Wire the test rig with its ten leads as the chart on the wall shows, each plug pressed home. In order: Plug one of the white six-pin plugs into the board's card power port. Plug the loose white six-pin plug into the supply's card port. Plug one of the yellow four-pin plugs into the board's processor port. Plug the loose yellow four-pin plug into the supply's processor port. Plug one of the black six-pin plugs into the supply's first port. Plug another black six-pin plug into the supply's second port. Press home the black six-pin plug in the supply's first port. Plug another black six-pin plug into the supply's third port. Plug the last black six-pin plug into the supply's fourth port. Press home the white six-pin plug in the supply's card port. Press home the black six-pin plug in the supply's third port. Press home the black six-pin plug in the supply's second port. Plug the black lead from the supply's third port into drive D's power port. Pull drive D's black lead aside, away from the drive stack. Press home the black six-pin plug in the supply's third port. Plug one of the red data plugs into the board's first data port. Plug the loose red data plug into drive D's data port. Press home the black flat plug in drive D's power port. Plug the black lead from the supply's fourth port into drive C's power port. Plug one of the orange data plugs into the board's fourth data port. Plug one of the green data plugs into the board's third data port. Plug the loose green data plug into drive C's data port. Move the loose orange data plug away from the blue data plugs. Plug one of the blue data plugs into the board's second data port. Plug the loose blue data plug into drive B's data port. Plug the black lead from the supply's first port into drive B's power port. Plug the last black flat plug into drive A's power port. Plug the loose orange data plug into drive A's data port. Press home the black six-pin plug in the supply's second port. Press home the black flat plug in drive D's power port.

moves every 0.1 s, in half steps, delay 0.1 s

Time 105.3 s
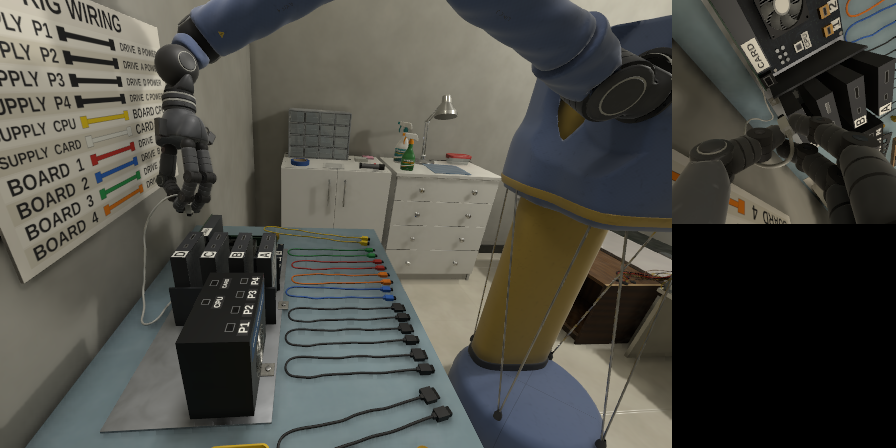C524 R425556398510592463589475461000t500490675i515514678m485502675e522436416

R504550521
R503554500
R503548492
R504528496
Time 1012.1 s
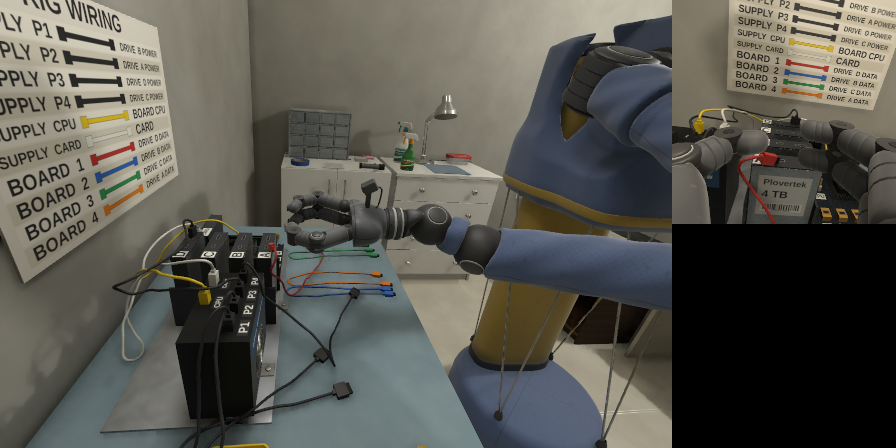C524 R479555379400502496495491599029t500473659i515525660m485525660e652540315

Rt500500499
hold
hold
Rt500498503i500503503m500502503
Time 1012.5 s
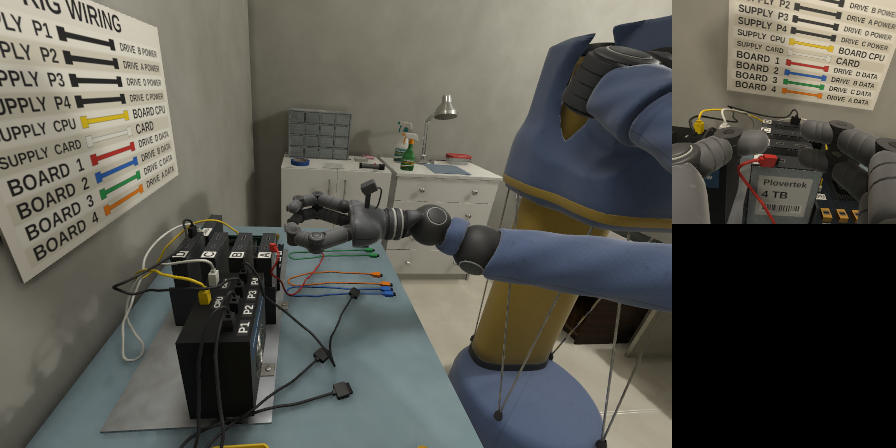C524 R479555379400502496496491599029t500473658i515525660m485525660e652540315

Rt500485513i500516513m500516513
Rt500461520i500540519m500539519
Rt500448515i500550514m500549514
Rt500457505i500542505m500542505
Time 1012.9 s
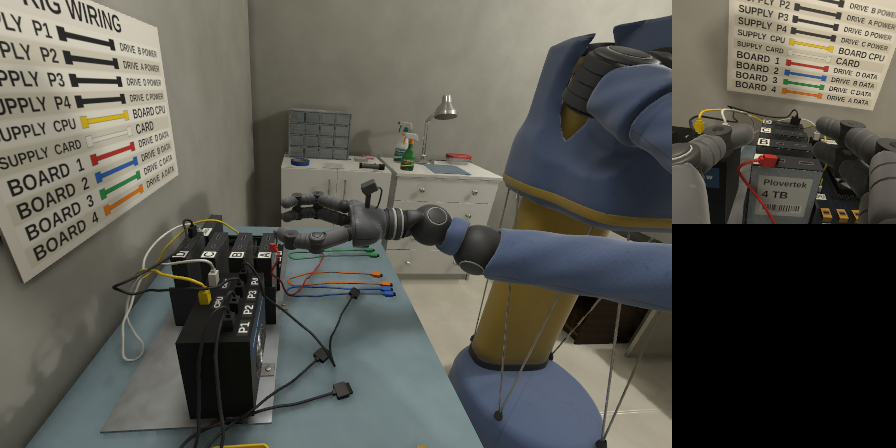C524 R479555379400502496496491599085t500446677i515553678m485553678e652540315

Rt500476499
Rt500487497i500514498m500514498
hold
Ri500504499
